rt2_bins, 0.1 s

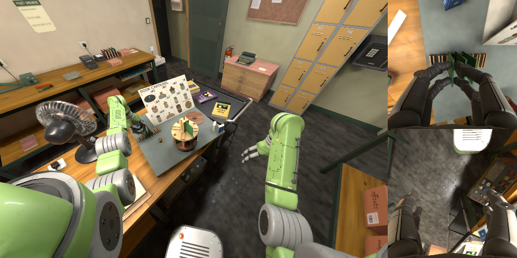R 469 -246 215, 0 0 -100, 0 100 0, 126, tips 18 -74 147, 18 74 147, -18 74 147, -18 -74 147. L 626 475 126, 16 -13 -98, 72 -66 21, 2, tips 19 10 147, 18 -9 147, -18 -9 147, -18 9 147. Base. Head 10 48. Camera 112 15 790, 66 12 -75, 17 -98 0

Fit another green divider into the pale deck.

0 128 128 128 128 128 128 0 128 128 128 128 128 128 128 128 128 128 128 128 128 128 133 128 128 128 255 128 125 126 128 133 125 128 132 126 128 123 126 128 128 128 128 128
